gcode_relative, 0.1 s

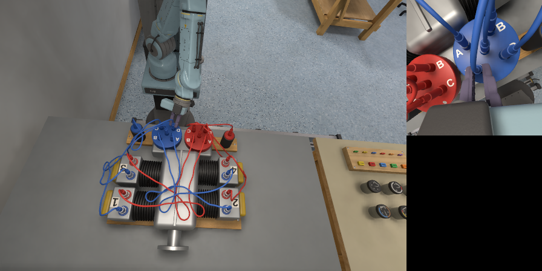R 480 111 173, 60 -22 -77, -34 -94 0, 12. Base. Camera 900 172 883, -47 7 -88, -3 99 10

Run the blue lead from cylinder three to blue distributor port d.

G91 G1 X0.0 Y0.0 Z0.0 A0.0 B0.0 C0.0 S0.0
